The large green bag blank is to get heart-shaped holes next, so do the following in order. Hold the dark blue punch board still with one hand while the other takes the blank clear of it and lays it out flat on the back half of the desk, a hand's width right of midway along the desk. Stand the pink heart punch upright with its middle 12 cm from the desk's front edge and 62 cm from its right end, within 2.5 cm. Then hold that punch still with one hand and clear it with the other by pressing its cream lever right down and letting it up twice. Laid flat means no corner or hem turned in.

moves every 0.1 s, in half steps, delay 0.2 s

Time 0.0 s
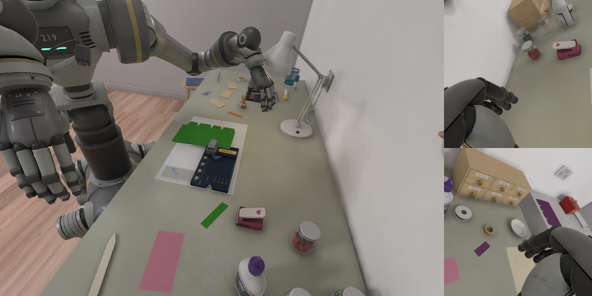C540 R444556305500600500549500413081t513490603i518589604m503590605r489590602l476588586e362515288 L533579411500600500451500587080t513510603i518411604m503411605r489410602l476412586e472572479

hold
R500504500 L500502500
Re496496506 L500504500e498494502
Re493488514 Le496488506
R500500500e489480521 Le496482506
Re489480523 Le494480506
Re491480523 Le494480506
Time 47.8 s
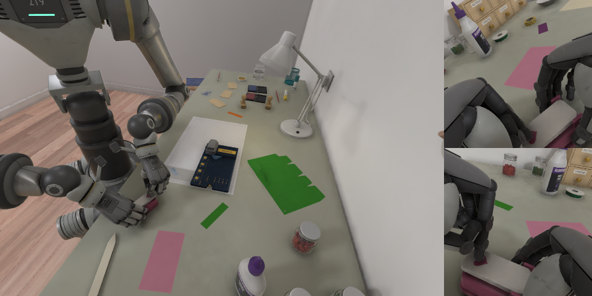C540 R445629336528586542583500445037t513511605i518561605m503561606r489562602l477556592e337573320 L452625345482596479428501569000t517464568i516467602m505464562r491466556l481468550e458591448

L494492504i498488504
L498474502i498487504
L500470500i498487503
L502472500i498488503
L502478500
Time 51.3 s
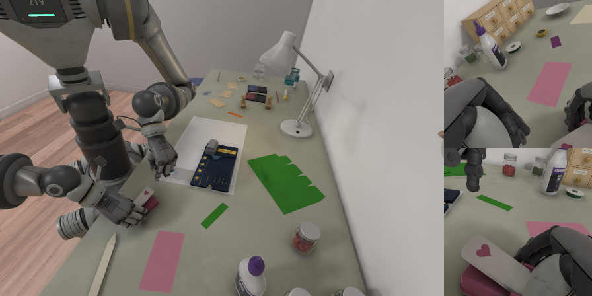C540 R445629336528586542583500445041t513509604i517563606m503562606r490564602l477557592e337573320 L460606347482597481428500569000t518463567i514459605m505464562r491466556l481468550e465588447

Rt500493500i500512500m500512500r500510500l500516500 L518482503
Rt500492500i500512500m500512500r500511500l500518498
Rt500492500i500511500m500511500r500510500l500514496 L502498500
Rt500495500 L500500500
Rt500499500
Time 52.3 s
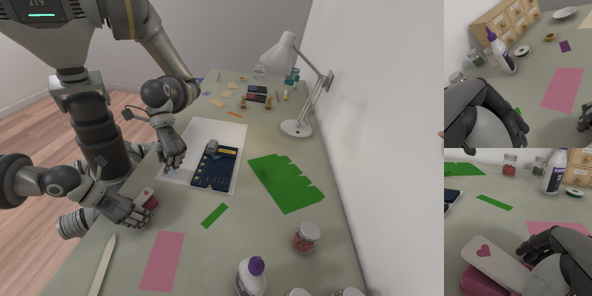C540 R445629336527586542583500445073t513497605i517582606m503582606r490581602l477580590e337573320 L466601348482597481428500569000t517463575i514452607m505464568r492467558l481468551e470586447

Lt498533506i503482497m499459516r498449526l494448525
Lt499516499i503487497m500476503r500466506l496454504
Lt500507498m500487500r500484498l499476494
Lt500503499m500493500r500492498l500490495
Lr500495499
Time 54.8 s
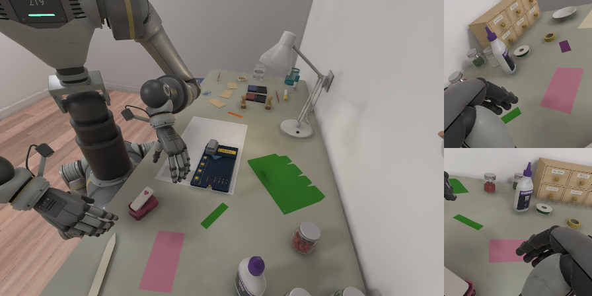C540 R433605318527586542583500445073t513497605i517582606m503582606r490581602l477580590e324554308 L465601348482597481428500569080t513511603i518411604m504410605r489410602l476412586e470586447

hold
hold
hold
hold
hold
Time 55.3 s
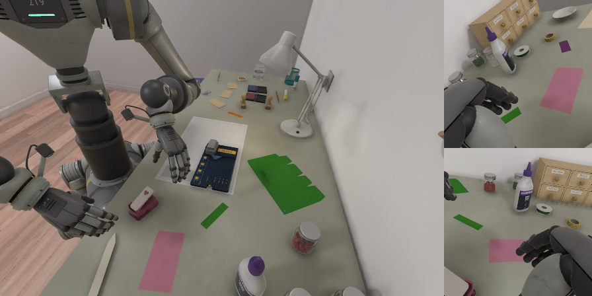C540 R433605318527586542583500445073t513497605i517582606m503582606r490581602l477580590e324554308 L465601348482597481428500569080t513511603i518411604m504410605r489410602l476412586e470586447

done
